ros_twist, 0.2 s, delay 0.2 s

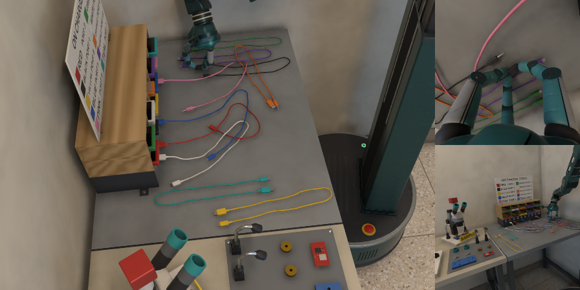R 515 -45 22, 11 5 -99, 61 -79 3, 17, tips 0 -9 153, 27 16 153, -9 5 154. Base. Camera 245 1081 1058, 13 -61 -78, -99 -14 -6

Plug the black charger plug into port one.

twist: {linear: {x: 0.000, y: 0.002, z: 0.005}, angular: {x: 0.01, y: -0.02, z: 0.01}}
gripper: {position: 0.002}
thumb: {thumb_x: 0.000, thumb_y: 0.015, thumb_z: -0.010}
index: {index_x: 0.000, index_y: 0.000, index_z: 0.000}
middle: {middle_x: 0.000, middle_y: 0.000, middle_z: 0.000}
cmd_vel: {linear: {x: 0.000, y: 0.000}, angular: {z: 0.00}}
